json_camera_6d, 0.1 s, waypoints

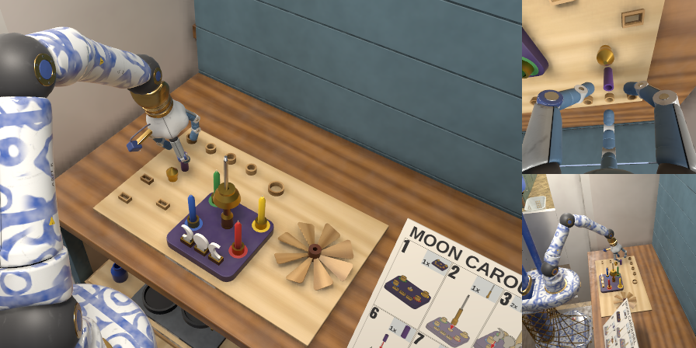R -177 -63 1212, 18 48 86, -29 -81 51, 50, tips 0 -33 147, 29 16 146, -29 16 147. Camera 921, 3 -69 -72
{"arm": {"position": [-0.177, -0.063, 1.212], "rotation": [-0.939, 0.343, 0.000, -0.295, -0.806, 0.513], "gripper": 0.050, "thumb": [0.000, -0.033, 0.147], "index": [0.029, 0.016, 0.146], "middle": [-0.029, 0.016, 0.147]}}

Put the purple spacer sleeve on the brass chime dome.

{"arm": {"position": [-0.177, -0.059, 1.217], "rotation": [-0.944, 0.330, -0.002, -0.283, -0.806, 0.520], "gripper": 0.045, "thumb": [0.000, -0.028, 0.147], "index": [0.025, 0.014, 0.146], "middle": [-0.024, 0.014, 0.147]}}
